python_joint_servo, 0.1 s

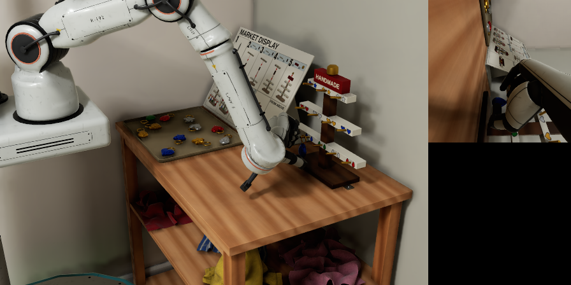R joints 39 64 91 -63 -88 -3, 690 -181 47, 83 11 -54, 7 95 31, 22, tips 24 36 155, 24 97 157, 9 62 105, -14 58 93, -31 56 84. Torso joints 567. Camera -146 -1335 726, 41 81 -42, 89 -45 -1
arm.servo_j([0.687, 1.124, 1.594, -1.107, -1.534, -0.052])
arm.gripper.move(0.022)
arm.move_thumb(0.024, 0.036, 0.155)
arm.move_index(0.024, 0.097, 0.157)
arm.move_middle(0.009, 0.062, 0.105)
arm.move_ring(-0.014, 0.058, 0.093)
arm.move_little(-0.031, 0.056, 0.084)
torso.move(0.567)

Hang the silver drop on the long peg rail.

arm.servo_j([0.696, 1.076, 1.697, -1.058, -1.512, -0.105])
arm.gripper.move(0.023)
arm.move_middle(0.008, 0.062, 0.105)
arm.move_ring(-0.014, 0.057, 0.094)
arm.move_little(-0.030, 0.056, 0.084)
